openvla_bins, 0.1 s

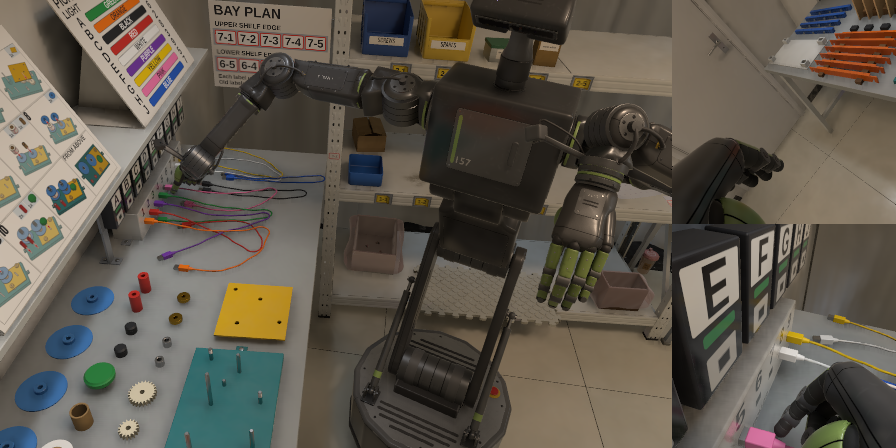R -452 -106 1511, -55 63 55, 7 -62 78, 6, tips 15 32 124, 16 63 126, 6 44 70, -10 41 63, -21 39 57. L 324 72 799, -6 80 60, 44 -52 73, 96, tips 15 12 123, 21 -106 124, 4 -106 125, -13 -107 122, -28 -104 102. Base. Camera 889, 6 -80 -60

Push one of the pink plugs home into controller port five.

128 128 128 128 128 128 3 128 128 128 128 128 128 128 128 128 128 128 128 128 128 128 128 128 128 128 128 128 255 128 128 128 128 128 128 128 128 128 128 128 128 128 128 128 128 128 128
